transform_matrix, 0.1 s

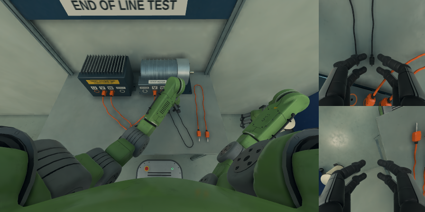R 340 -491 126, 0 0 -100, 30 95 0, 26, tips 18 -21 146, 18 21 146, -18 21 146, -18 -21 146. L 473 -69 63, 4 2 -100, -37 93 0, 23, tips 18 20 147, 18 -19 147, -18 -20 146, -18 20 147. Base. Head 0 61. Camera 99 -2 772, 49 0 -87, 0 -100 0
right matrix: -0.955 0.297 -0.002 0.340 0.297 0.955 0.000 -0.491 0.002 -0.001 -1.000 0.126; gripper: 0.026; thumb: 0.018 -0.021 0.146; index: 0.018 0.021 0.146; middle: -0.018 0.021 0.146; ring: -0.018 -0.021 0.146
left matrix: -0.927 -0.372 0.039 0.473 -0.371 0.928 0.020 -0.069 -0.044 0.004 -0.999 0.063; gripper: 0.023; thumb: 0.018 0.020 0.147; index: 0.018 -0.019 0.147; middle: -0.018 -0.020 0.146; ring: -0.018 0.020 0.147
base: 0.000 0.000 0.000
head: 0.005 1.061

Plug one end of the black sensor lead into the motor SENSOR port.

right matrix: -0.955 0.297 -0.002 0.339 0.297 0.955 -0.001 -0.491 0.001 -0.001 -1.000 0.127; thumb: 0.018 -0.022 0.147; index: 0.018 0.022 0.147; middle: -0.018 0.022 0.147; ring: -0.018 -0.022 0.146
left matrix: -0.925 -0.378 0.041 0.470 -0.378 0.926 0.021 -0.070 -0.046 0.004 -0.999 0.059; middle: -0.018 -0.020 0.147; ring: -0.018 0.019 0.147
head: 0.006 1.060
